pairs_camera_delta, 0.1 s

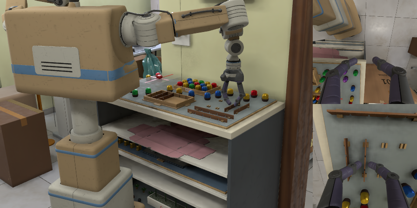R 319 -7 1559, 4 95 32, -72 -19 66, 14, tips 0 -16 146, 0 15 146. L -392 -198 1757, 4 95 32, -78 -17 60, 35, tips 0 26 147, 0 -25 146. Base. Camera 550, -4 -95 -32

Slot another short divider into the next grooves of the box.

R: position x=+0 y=+9 z=+4 rotation rx=+0.1 ry=+0.0 rz=+0.0 grip=+1 index index_x=+0 index_y=+1 index_z=+0 | L: position x=+0 y=+0 z=+0 grip=-1 thumb thumb_x=+0 thumb_y=+0 thumb_z=+0 index index_x=+0 index_y=+0 index_z=+1 | base forward=+0 left=+0 turn_left=+0.0
